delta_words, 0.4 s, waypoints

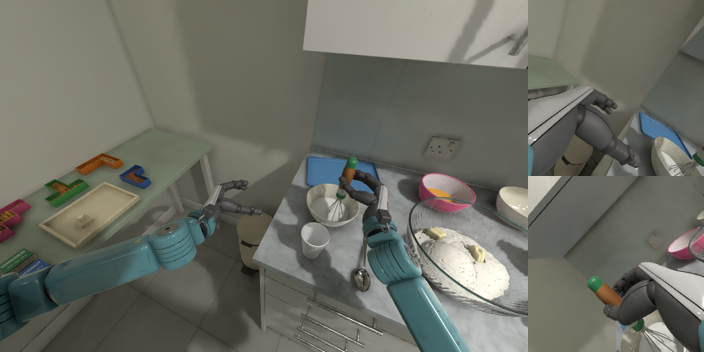R 219 365 411, -57 1 82, 82 -3 57, 22, tips 16 33 123, 21 70 126, 4 70 126. L -38 406 382, 86 35 37, 40 1 -92, 90, tips 15 6 125, 21 -100 126, 4 -99 126. Base. Head 12 41. Camera 558, 0 66 76, 100 0 0

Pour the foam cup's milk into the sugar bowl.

R left 22 away 38 cw 1 close 14t502526489i500483496m501490497 L left 1 cw 1 close 1t500500500i500500500m500500500 B500500500
